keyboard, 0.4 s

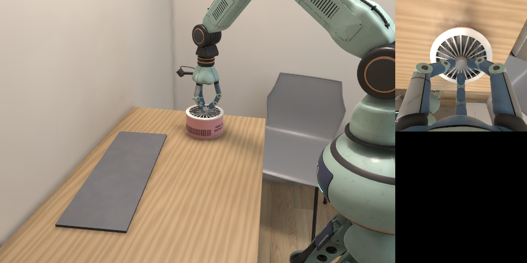R 30 484 1138, -1 100 1, 62 0 79, 27, tips 0 -21 146, 19 11 145, -19 11 146. Base. Camera 598, 0 46 89, 100 -1 0

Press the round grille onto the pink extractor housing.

> d15 r55 s15 z16 thumb 0 -6 1 index 4 2 1 middle -5 3 1
